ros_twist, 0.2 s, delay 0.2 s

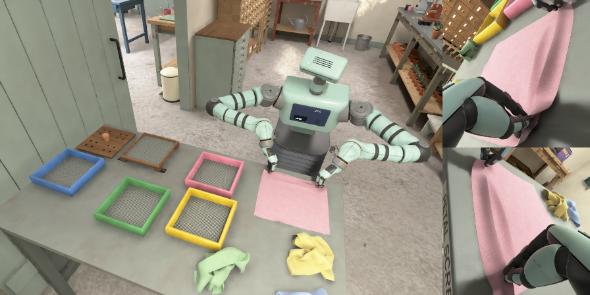R 495 -122 24, 2 0 -100, 77 64 2, 0, tips 9 35 105, 15 38 104, 4 44 106. L 508 107 23, 2 0 -100, -77 64 -2, 0, tips 16 -40 103, 17 -48 106, 4 -33 101. Base. Camera 1404 -91 858, -74 -22 -63, -32 94 4

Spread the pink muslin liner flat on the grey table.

right_twist: {linear: {x: -0.006, y: 0.002, z: -0.004}, angular: {x: 0.02, y: 0.02, z: 0.00}}
right_gripper: {position: 0.000}
right_thumb: {thumb_x: 0.000, thumb_y: 0.000, thumb_z: 0.000}
right_index: {index_x: 0.000, index_y: 0.000, index_z: 0.000}
right_middle: {middle_x: 0.000, middle_y: 0.000, middle_z: 0.000}
left_twist: {linear: {x: -0.007, y: 0.001, z: -0.003}, angular: {x: 0.00, y: 0.03, z: 0.00}}
left_gripper: {position: 0.000}
left_thumb: {thumb_x: 0.000, thumb_y: 0.000, thumb_z: 0.000}
left_index: {index_x: 0.000, index_y: 0.000, index_z: 0.000}
left_middle: {middle_x: 0.000, middle_y: 0.000, middle_z: 0.000}
cmd_vel: {linear: {x: 0.000, y: 0.000}, angular: {z: 0.00}}
